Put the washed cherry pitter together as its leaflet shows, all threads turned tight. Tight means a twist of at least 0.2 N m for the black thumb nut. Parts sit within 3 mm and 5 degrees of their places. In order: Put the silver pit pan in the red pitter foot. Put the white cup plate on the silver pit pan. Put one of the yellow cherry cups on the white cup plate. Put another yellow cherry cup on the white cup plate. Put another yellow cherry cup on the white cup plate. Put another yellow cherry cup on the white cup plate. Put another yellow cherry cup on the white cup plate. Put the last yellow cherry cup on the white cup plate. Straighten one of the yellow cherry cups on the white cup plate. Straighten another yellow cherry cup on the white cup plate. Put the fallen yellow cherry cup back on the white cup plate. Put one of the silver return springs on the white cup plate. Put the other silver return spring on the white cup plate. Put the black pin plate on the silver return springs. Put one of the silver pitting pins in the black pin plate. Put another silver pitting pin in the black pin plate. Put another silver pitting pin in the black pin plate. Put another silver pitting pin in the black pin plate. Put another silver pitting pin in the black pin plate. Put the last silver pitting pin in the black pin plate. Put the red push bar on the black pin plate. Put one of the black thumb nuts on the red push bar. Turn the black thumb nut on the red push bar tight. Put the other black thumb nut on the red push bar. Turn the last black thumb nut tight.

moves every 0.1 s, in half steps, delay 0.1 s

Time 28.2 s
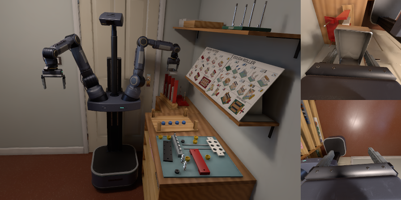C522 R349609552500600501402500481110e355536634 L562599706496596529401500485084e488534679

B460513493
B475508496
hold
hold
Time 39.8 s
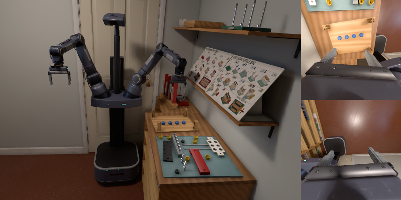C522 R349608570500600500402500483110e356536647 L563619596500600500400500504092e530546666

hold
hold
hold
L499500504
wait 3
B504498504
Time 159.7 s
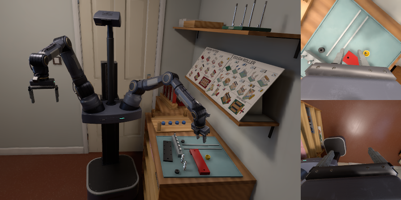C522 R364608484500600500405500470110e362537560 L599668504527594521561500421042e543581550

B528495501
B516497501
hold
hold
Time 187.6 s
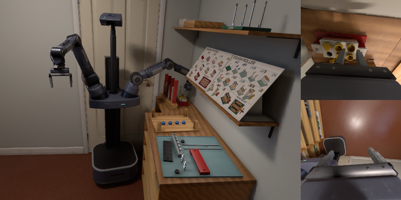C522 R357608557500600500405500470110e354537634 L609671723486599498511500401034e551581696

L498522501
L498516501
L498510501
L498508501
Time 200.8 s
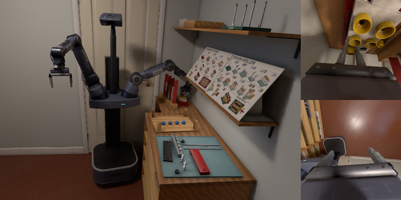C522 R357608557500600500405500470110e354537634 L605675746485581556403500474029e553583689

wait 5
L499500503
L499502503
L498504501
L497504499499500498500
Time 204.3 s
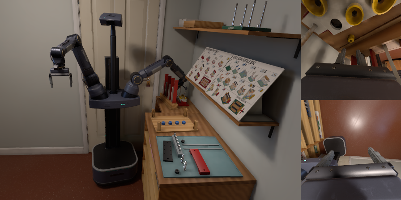C522 R357608557500600500405500470110e354537634 L573674743456587521458500409033e548575696

L492514507499478496500
L495508504499488498500
hold
hold
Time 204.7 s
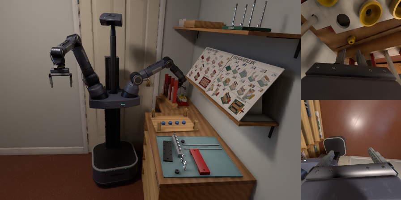C522 R357608557500600500405500470110e354537634 L572678744455588513473500404033e549579699

hold
L498504501
L496512501
L496520501
L496524501
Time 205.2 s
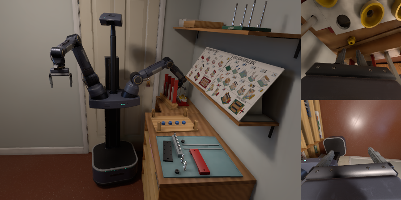C522 R357608557500600500405500470110e354537634 L572679744455588513473500404033e549580699

L496526501
L496524501
L496522499
L497518499
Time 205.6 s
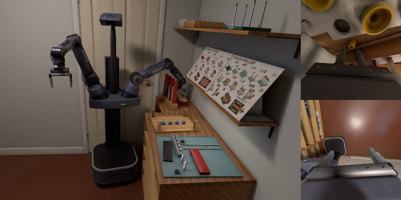C522 R357608557500600500405500470110e354537634 L571685745455588513473500404033e550583700

L498512501
L498508501
L498506501
hold
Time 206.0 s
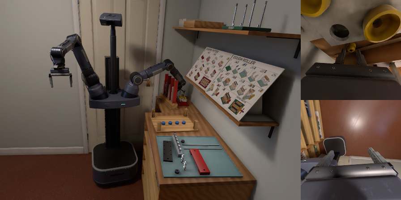C522 R357608557500600500405500470110e354537634 L571688745455588513473500404033e551585700

L498500501
L498498501500500500496
hold
L498500501500500500496
hold
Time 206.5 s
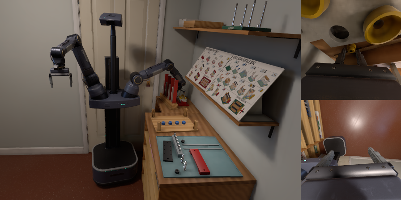C522 R357608557500600500405500470110e354537634 L571688745455588513473500404031e551585700

L498498501500500500496
hold
L498498501500500500496
L497498499500500500496
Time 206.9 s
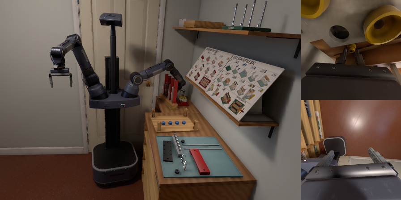C522 R357608557500600500405500470110e354537634 L571688745455588513473500404025e551585700

hold
L500498500499500498496
hold
L498500501500500500496
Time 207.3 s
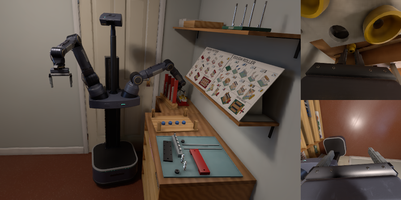C522 R357608557500600500405500470110e354537634 L571688745455589513473500404023e551585700

L498500501500500500505
hold
hold
L497482499
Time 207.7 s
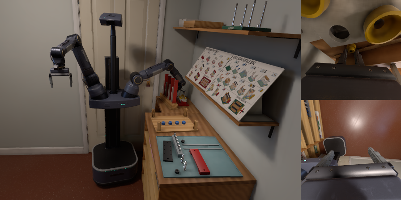C522 R357608557500600500405500470110e354537634 L571688745455588513473500404023e551585700

L497464499
L498448501
L500440500
L504426499
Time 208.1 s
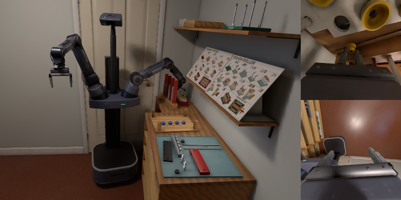C522 R357608557500600500405500470110e354537634 L571679745455589513473500404023e549579699

L506412498
L509390497
L512370498
L512360498499502498500
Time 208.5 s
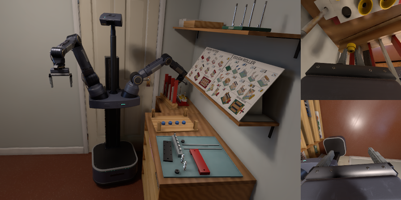C522 R357608557500600500405500470110e354537634 L573657744456589513473500404023e543568696

L508360497496506495500
L504360499495510491500
L501364502496514487500
L498368501495514485500
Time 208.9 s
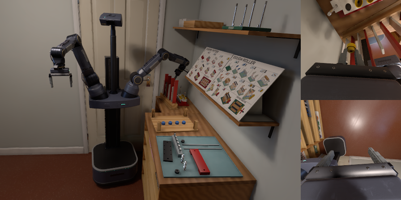C522 R357608557500600500405500470110e354537634 L575631744461591513467499405023e536559694

L496378495493514485500
L492402482494514487500
L486430465491516486500
L474462435486522482500
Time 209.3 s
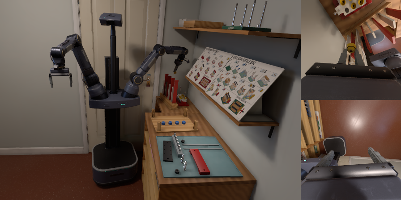C522 R357608557500600500405500470110e354537634 L573607740474596512456499410023e523547690

L466480408479528475500
L458492385476532472500
L454496372474534471500
L452500366474534471500
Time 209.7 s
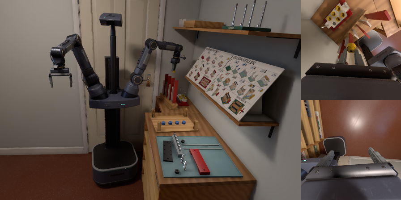C522 R357608557500600500405500470110e354537634 L565604717494600500436496423023e500535682

L452500366474534471500e381476465
L453506370472536471500
L456514380472534471500
L467534401470526474500
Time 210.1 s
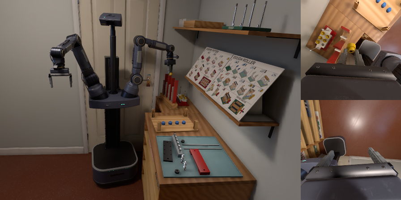C522 R356608557500600500405500470110e354537634 L555606690513597480419499442023e476532677

L474558422470518478500
L485588442468512481500
L492610456466508480500e532500525
L493618466467506482500e569500526
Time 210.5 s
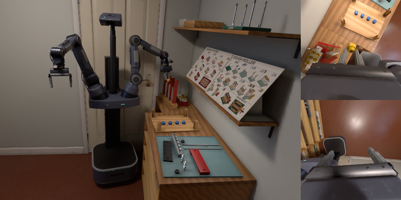C522 R356608557500600500405500470110e354537634 L551622676524587456413500451023e473532681

L493616471469506483500e602506523
L495588478479504486500
L498556488486502490500
L498526494
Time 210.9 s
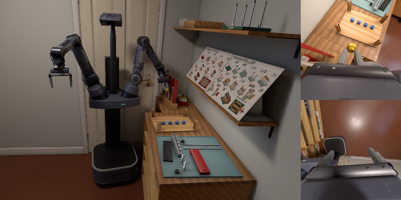C522 R357608557500600500405500470110e354537634 L550642671531575441411500454023e493534684

L499506498497502499500
hold
hold
L499500503
